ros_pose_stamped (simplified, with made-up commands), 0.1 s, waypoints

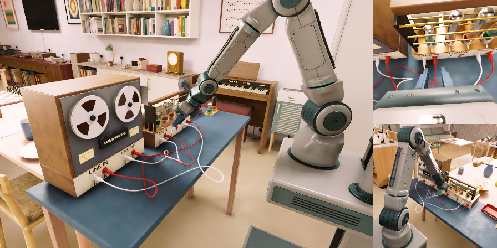R 579 80 920, 56 1 -83, 1 -100 0, 30. Base. Camera 138 806 1264, 45 -81 -38, -87 -49 3
pose: {position: {x: 0.5791, y: 0.0796, z: 0.9196}, orientation: {x: -0.956, y: -0.005, z: -0.293, w: 0.003}}
gripper: {position: 0.0297}
base: {forward: 0.0000, left: 0.0000, turn_left: 0.000}

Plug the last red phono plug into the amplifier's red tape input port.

pose: {position: {x: 0.5388, y: 0.0797, z: 0.9796}, orientation: {x: -0.955, y: -0.001, z: -0.296, w: 0.003}}
base: {forward: 0.0005, left: 0.0000, turn_left: -0.001}
